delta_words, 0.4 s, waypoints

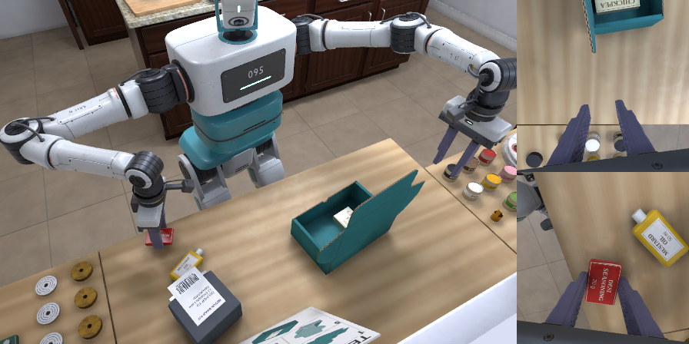R -267 784 469, -11 99 0, 4 0 -100, 47. L 466 639 579, 0 100 0, -56 0 83, 40. Base. Camera 826, -1 75 66, 100 1 0

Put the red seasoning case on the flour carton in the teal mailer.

R right 27 up 73 away 2 ccw 7 close 3 L right 0 B500500500
